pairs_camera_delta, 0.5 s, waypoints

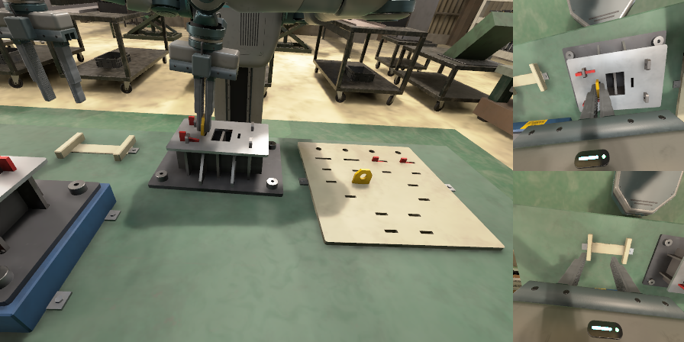R -446 -174 569, -6 80 60, 100 7 0, 60. L -121 -106 567, -15 79 60, 99 14 6, 6. Camera 358, 6 -80 -60

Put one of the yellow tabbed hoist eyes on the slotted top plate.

R: position x=+0 y=+0 z=+0 | L: position x=+5 y=+3 z=+1 rotation rx=-0.2 ry=+0.1 rz=-0.1 grip=-6
